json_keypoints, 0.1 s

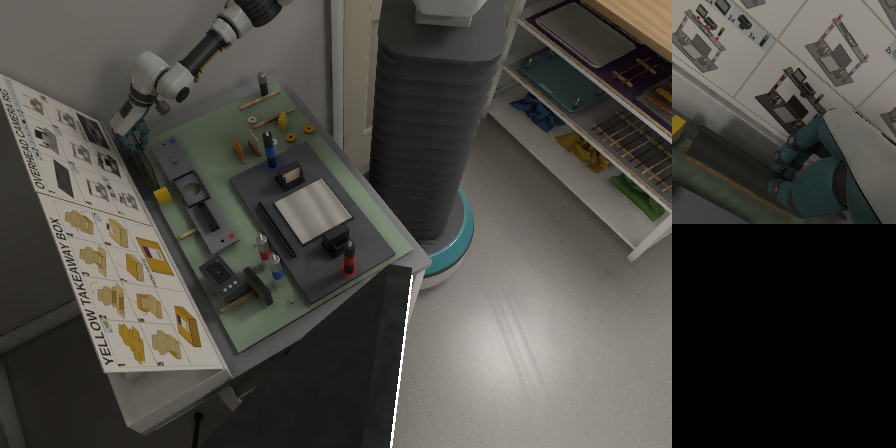R 361 -757 918, 0 0 -100, 65 -76 0, 0, tips 16 39 124, 24 53 125, 7 53 125, -10 43 56, -22 42 51. Base. Camera 1155 -107 1948, -52 -8 -85, -14 99 -1
{"arm": {"points": [360.8, -756.2, 1038.4, 354.6, -749.1, 918.4, 367.5, -764.3, 918.5], "thumb": [15.5, 39.1, 124.0], "index": [23.6, 52.9, 125.4], "middle": [6.9, 53.1, 124.9], "ring": [-10.2, 42.8, 55.8], "little": [-21.7, 41.5, 51.3]}, "base": [0.0, 0.0, 0.000]}

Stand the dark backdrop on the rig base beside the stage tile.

{"arm": {"points": [361.6, -755.5, 1057.6, 355.2, -748.3, 937.6, 368.2, -763.5, 937.6], "thumb": [17.5, 58.5, 116.4], "index": [20.7, 42.1, 121.3], "middle": [6.0, 45.2, 119.8], "ring": [-10.4, 42.8, 55.6], "little": [-21.3, 41.3, 51.6]}, "base": [0.0, 0.2, 0.000]}
